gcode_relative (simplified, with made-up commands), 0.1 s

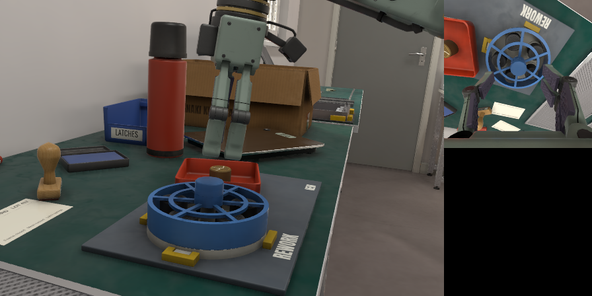R 571 364 135, 8 8 -99, -61 79 2, 80. Camera 285 819 247, 51 -83 -23, -84 -54 6

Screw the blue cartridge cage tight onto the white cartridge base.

G91 G1 X-5.3 Y-4.8 Z8.1 A1.6 B-1.6 C-0.1 S80.3
